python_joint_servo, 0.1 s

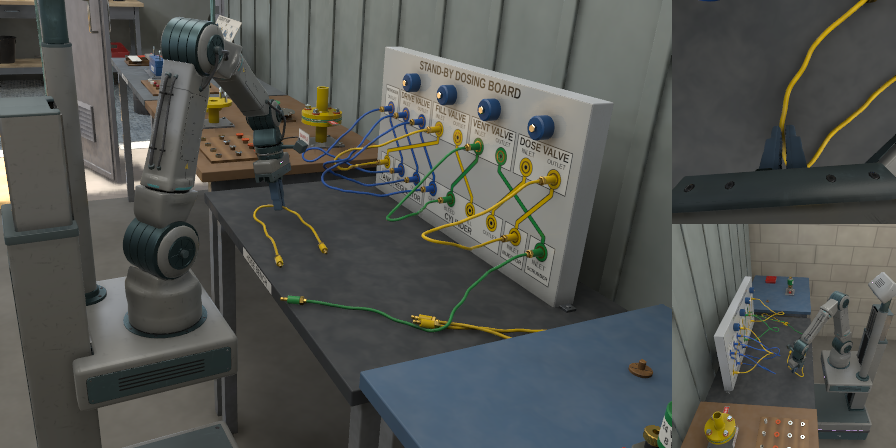R joints -27 11 14 118 -17 53 98, 401 226 41, 13 -14 -98, -72 -69 1, 5. Torso joints 330. Base. Camera -189 -1175 604, 44 82 -37, 89 -46 4
arm.servo_j([-0.469, 0.191, 0.247, 2.052, -0.302, 0.925, 1.703])
arm.gripper.move(0.005)
torso.move(0.330)
base.move(0.000, 0.000, 0.000)

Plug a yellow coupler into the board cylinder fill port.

arm.servo_j([-0.471, 0.295, 0.253, 1.944, -0.338, 0.916, 1.618])
arm.gripper.move(0.000)
